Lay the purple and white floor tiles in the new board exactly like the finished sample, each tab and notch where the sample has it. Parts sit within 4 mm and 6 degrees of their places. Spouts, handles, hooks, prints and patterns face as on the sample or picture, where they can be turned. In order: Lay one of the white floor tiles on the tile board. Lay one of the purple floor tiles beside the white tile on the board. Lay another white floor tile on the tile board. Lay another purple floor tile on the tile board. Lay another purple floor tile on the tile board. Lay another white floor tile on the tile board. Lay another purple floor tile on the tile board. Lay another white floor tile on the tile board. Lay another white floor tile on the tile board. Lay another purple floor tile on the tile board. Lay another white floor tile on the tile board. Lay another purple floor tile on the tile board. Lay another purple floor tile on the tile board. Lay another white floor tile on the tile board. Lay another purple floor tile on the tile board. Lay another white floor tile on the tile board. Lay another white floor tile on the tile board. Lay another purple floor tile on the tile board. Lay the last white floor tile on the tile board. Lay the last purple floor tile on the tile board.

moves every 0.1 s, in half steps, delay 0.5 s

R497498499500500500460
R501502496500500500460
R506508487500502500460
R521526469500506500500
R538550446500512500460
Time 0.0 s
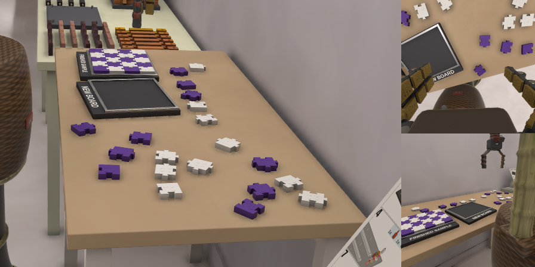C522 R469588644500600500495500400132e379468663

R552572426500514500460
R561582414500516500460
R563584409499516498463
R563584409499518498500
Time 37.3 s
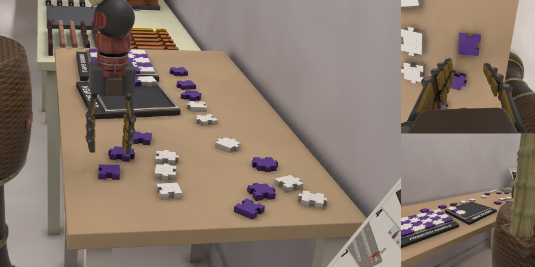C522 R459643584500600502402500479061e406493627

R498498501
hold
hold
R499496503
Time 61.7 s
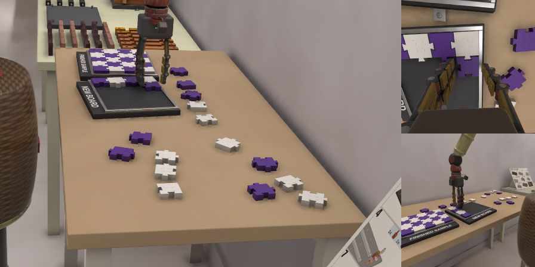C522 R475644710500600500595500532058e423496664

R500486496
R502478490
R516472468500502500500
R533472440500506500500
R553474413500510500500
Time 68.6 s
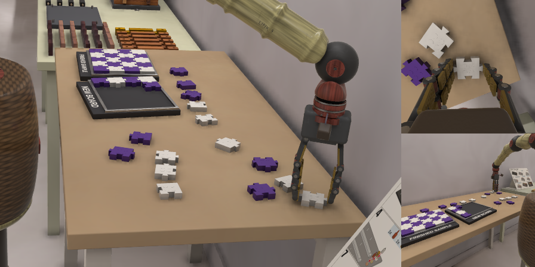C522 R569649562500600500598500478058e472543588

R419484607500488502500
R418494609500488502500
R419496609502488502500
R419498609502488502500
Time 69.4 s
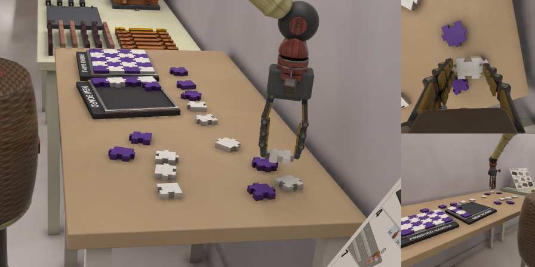C522 R548637590501600499599499488058e457511605

R419496609502488502500
R419496609502488500500
R419496609502488500500
R419496609502488502500
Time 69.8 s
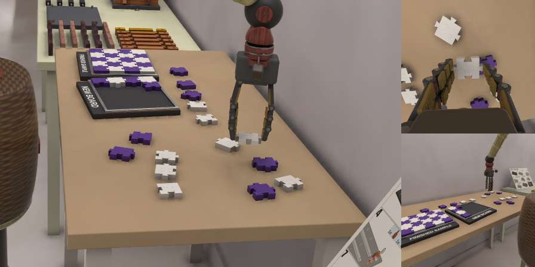C522 R534637609500600500600500496058e450503613

R421496607502488502500
R421498607502488502500
R421496607502488502500
R421496607502488502500
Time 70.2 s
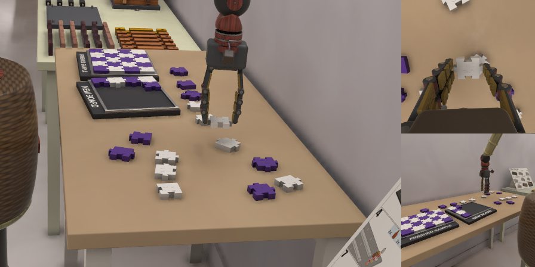C522 R517637634501600499600499505058e439494626

R423496607502488500500
R421500607502488500500
R421500607502486502500
R421504607502486502500
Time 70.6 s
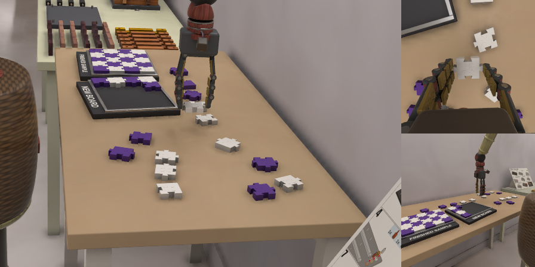C522 R503637653500600499599500512058e432491634

R423508607502488502500
R427512601502490500500
R435512589502490500500
R447510569502492502500
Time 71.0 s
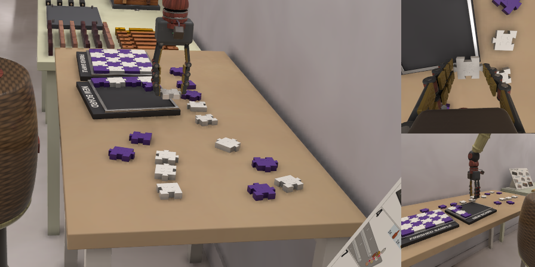C522 R485637677501600499598500521058e422489646

R465508546502494502500
R484504524
Re508500512
R500496500
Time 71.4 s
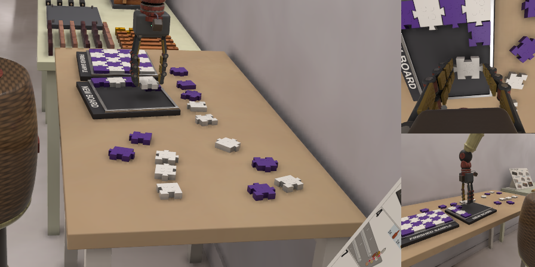C522 R471639696500600499596500528058e418489654

hold
hold
hold
hold
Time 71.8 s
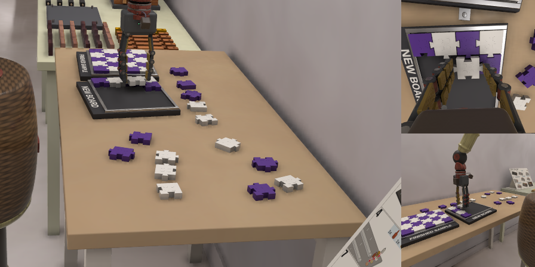C522 R463641707500600499594500533058e415491660

R500496496
R500498494
hold
hold
hold
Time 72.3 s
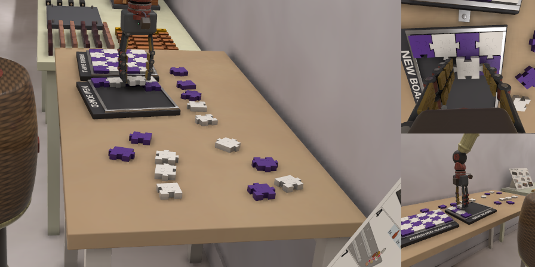C522 R463641707500600500594500533058e415491661

hold
R500498498
R500502496502502500500
R500506496
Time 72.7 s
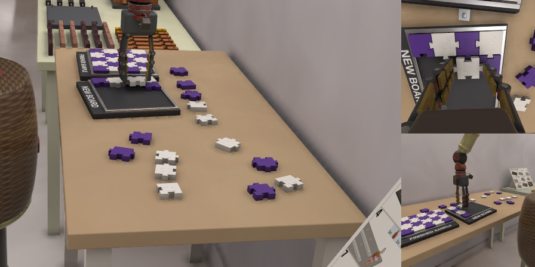C522 R463642707500600500594500533058e416491661

R498506496
R498506498
R498504498
R498502498
R500498498
hold
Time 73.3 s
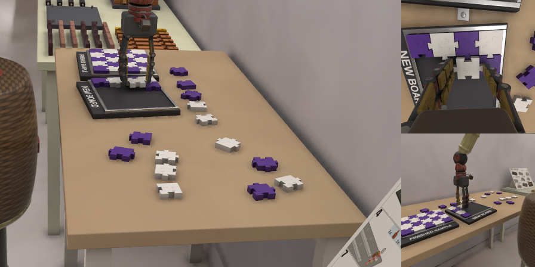C522 R464643706500600500595500532058e416491661

hold
R498496498500500500510
hold
hold
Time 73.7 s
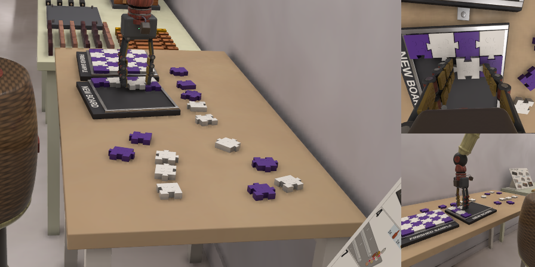C522 R464644706500600500595500532058e417492661

hold
R500496498
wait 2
R500488498
R502480498500504500500
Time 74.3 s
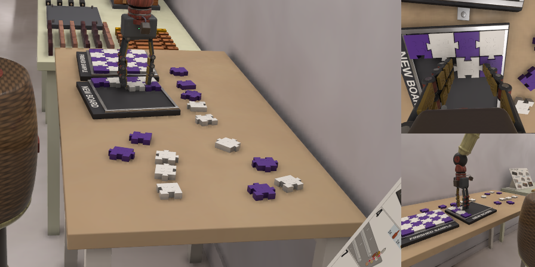C522 R463644706500600500595500532063e417492662

R522472498500514498500
R546472499500526500500
R578474499500542500500
R598482499500554500500
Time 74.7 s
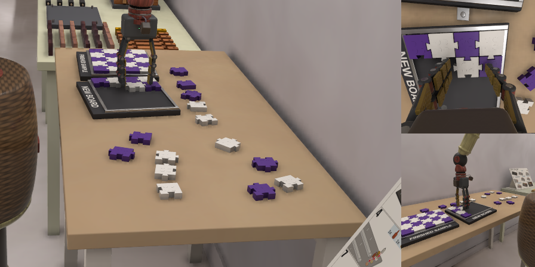C522 R464644707500600500595500532068e417492662

R610498499500560500500
R610514499500562500500
R602526501500558498500
R590532501500550498500
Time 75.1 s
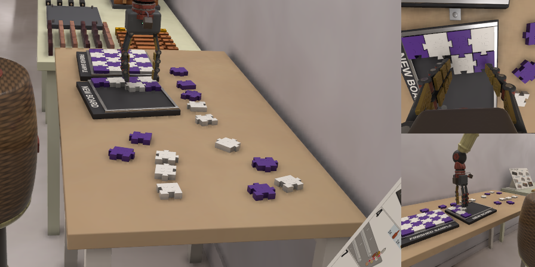C522 R470639707500600500598500520068e419492660

R564528499500536498500
R538522497500524498500
R516510498500512496500
R504502498
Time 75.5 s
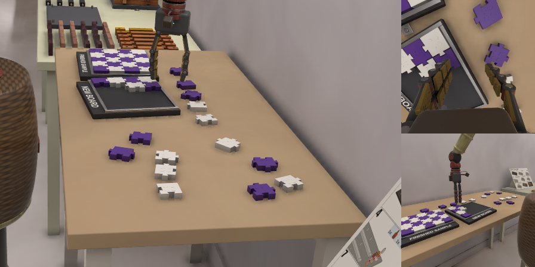C522 R489640707499600500599501484068e429498661

hold
hold
hold
R500504498
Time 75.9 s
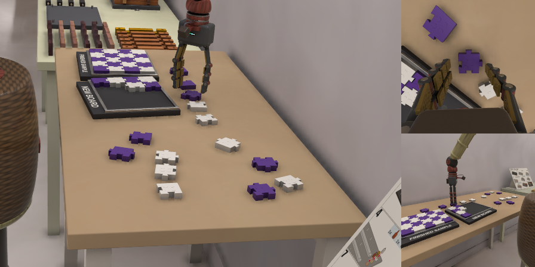C522 R504646707499600500591501458068e438507663

R500510500
R498512500
R498508500
hold
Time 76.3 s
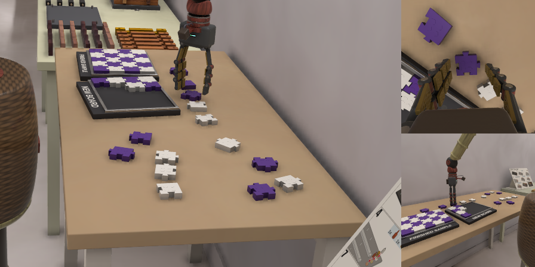C522 R504647707500600500590500456068e439507663

hold
hold
hold
R500496498500500500479
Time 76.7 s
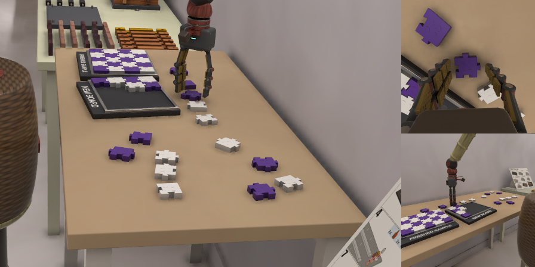C522 R504649708500600500590500456068e439508664

hold
hold
R498498496
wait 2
R498496498
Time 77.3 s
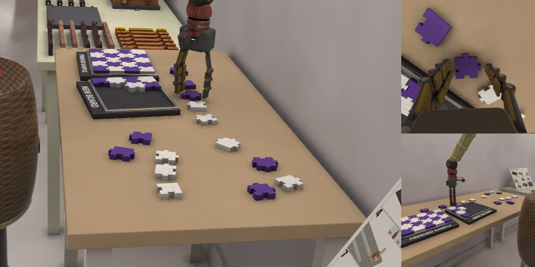C522 R504649708500600500590500456068e440509664

hold
R498492498
R498478498500500500495
R496460498500502500500
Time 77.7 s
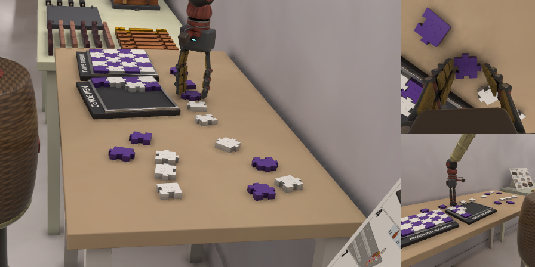C522 R504650708500600500590500456056e440509664

R488448496502514500500
R476444496502530500500
R456454493500554500500
R440464493500576500500
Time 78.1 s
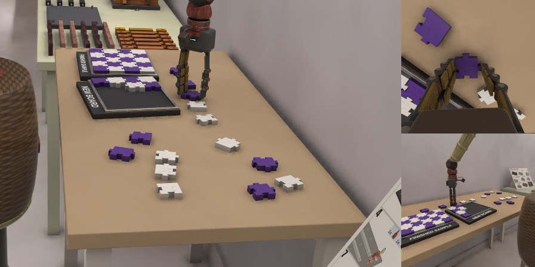C522 R504650708500600500590500456051e440509664

R428480491500588502500
R428490491500592502500
R426498489500592502500
R428498489500594500500
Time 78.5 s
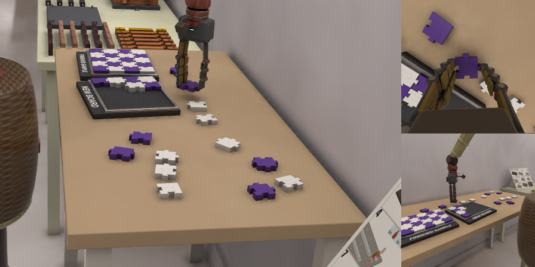C522 R501640707500600501583500444051e434501661

R426496489500594500500
R428496491500594500500
R426498491500594502500
R428502489500594502500
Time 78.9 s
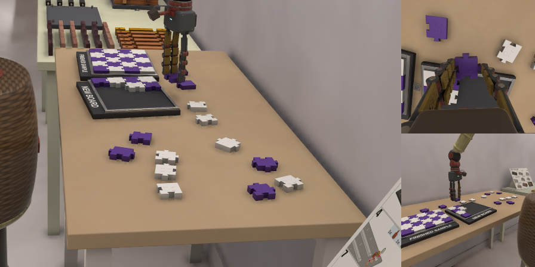C522 R489637706500600500544500410051e427496660

R428506489500592502500
R428510491500590500500
R434512491500584500500
R444510493502572500500
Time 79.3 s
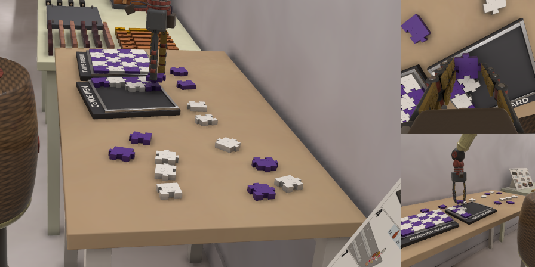C522 R475637705501600500481500402051e419491658

R460508493502552502500
R476504494500532500500
R490500496500514500500
hold
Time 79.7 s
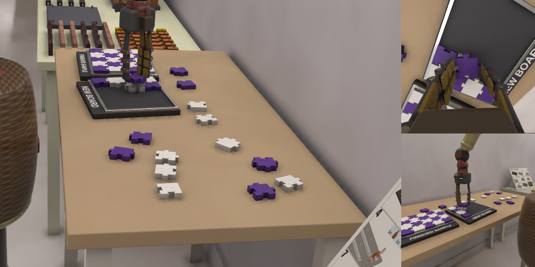C522 R461639703500600499426500433051e413488658

hold
hold
R498498498
R496500498500502500500
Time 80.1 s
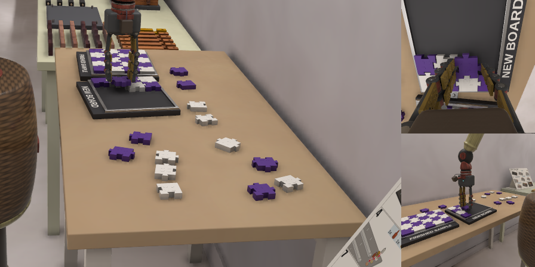C522 R452641702500600500406500467051e409487658

R496504500
R496506500
R498506498
R498506496
R498506496
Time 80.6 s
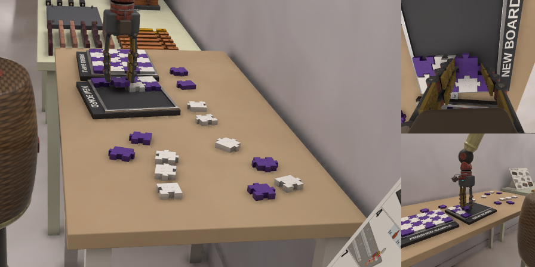C522 R452641702500600500406500467051e409487658

hold
hold
R498496498
hold
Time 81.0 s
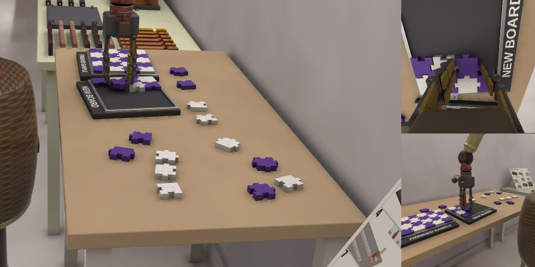C522 R452643703500600500405500468051e410488659

R498498498500500500510
hold
hold
hold
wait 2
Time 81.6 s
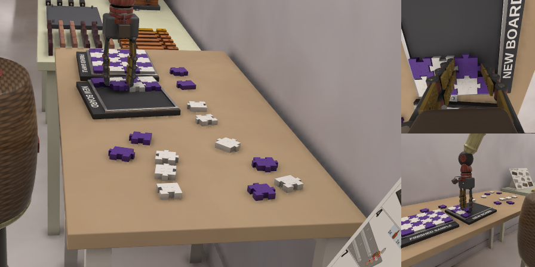C522 R451644703500600500405500468051e410489659

R500494498
R500486496
R502478490
R508472466502502500500
